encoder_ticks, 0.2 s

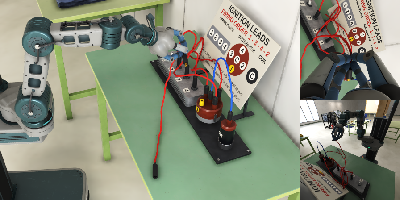R joints 54 -53 7 92 -27 29 69, 689 1 356, 71 39 -59, 61 -76 22, 3, tips 0 -9 158, 16 0 159, 0 14 158, -11 0 158. Torso joints 528. Base. Camera 477 -1246 1204, 6 75 -65, 100 -8 0
2657,1441,2122,3094,1744,2374,2839,3,0,-9,158,16,0,159,0,14,158,-11,0,158,528,0,0,2048

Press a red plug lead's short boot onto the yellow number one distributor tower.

2678,1447,2141,3151,1741,2230,2961,0,0,16,141,-22,0,132,0,-24,131,24,0,131,528,0,0,2048
